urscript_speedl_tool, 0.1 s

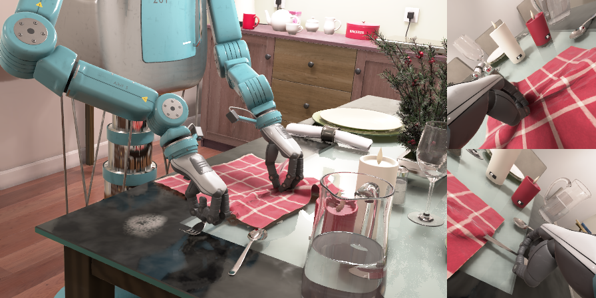R -3 480 1023, 0 100 0, 73 0 -69, 0, tips 18 38 106, 21 51 108, 6 44 67. L 157 477 1246, -6 99 -9, -82 1 57, 0, tips 17 -42 121, 21 -56 124, 5 -55 123. Base. Camera 490, 2 30 95, 100 -6 0

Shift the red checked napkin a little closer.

speedl(in_tool([-0.018, 0.002, -0.001, 0.00, 0.00, 0.00]), a=5) # right
rq_move(254) # right
set_thumb([-0.003, -0.022, 0.009]) # right
set_index([-0.003, 0.014, 0.007]) # right
set_middle([0.000, 0.000, 0.000]) # right
speedl(in_tool([0.000, 0.000, 0.000, 0.00, 0.00, 0.00]), a=5) # left
rq_move(255) # left
set_thumb([0.000, 0.000, 0.000]) # left
set_index([-0.001, 0.012, -0.001]) # left
set_middle([0.000, 0.000, 0.000]) # left
set_base([0.000, 0.000, 0.00])
